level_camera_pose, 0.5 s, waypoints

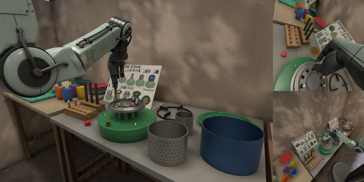R -106 148 708, -1 100 1, -21 -1 98, 0, tips 20 44 148, 22 68 150, 8 54 76, -13 51 67. Base. Camera 357, -1 25 97, 100 3 0
R474537427499600501479499598000t500500500i500500500m500500500r500500500 B500500500

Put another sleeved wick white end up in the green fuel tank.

R475539426500600500479500598000t501508497i501492497
